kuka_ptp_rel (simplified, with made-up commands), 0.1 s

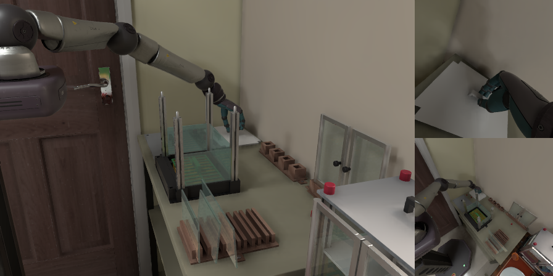R joints -41 97 -43 30 27 28 36, 734 334 35, 0 -1 -100, 100 -1 0, 7, tips 14 37 125, 21 58 127, 4 60 125, -13 61 121, -28 76 109. Torso joints 838. Base. Camera 245 -941 506, 27 90 -35, 96 -29 -1

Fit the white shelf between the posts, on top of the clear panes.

PTP_REL {A1 -0.50, A2 -1.89, A3 0.62, A4 2.09, A5 0.01, A6 -0.14, A7 -1.13}
GRIP(0.0)
